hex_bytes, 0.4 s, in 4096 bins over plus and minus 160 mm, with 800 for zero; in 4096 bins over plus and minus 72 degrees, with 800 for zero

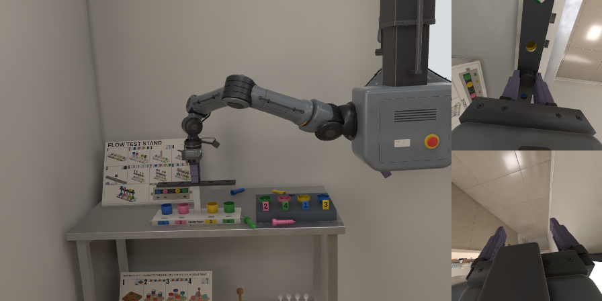R 607 461 1666, 57 81 -10, 16 0 99, 94. L -141 444 1634, 0 100 0, -12 0 -99, 31. Camera 606, -1 20 98, 100 5 0

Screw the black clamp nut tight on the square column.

8008008008008008000008008008007FE803B11FF5
